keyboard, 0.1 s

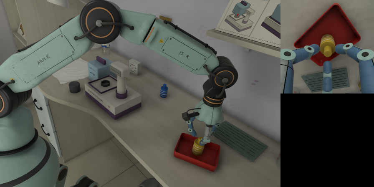R 235 500 501, -1 100 0, 12 0 99, 35, tips 0 -25 146, 22 13 146, -22 13 146. Base. Camera 587, 2 55 84, 100 -4 0

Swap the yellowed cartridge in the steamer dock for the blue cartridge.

> a6 r8 w8 z28 middle 0 -1 0
